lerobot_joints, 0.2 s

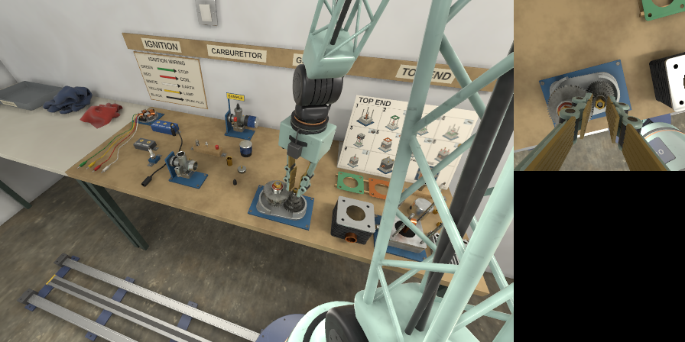R joints 9 15 142 0 23 48, 466 -69 127, 0 0 -100, -84 -55 0, 27. Torso joints 38. Base. Camera 58 187 669, 67 -20 -71, -29 -96 0
{"j1.pos": 8.9, "j2.pos": 15.3, "j3.pos": 141.7, "j4.pos": 0.0, "j5.pos": 22.8, "j6.pos": 48.0, "grip.pos": 15, "t1.pos": 37.7, "forward.pos": 0.0, "left.pos": 0.0, "turn_left.pos": 0.0}

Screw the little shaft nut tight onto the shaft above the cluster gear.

{"j1.pos": 9.0, "j2.pos": 15.3, "j3.pos": 141.7, "j4.pos": 0.1, "j5.pos": 22.8, "j6.pos": 26.2, "grip.pos": 15, "t1.pos": 37.7, "forward.pos": 0.0, "left.pos": 0.0, "turn_left.pos": 0.0}
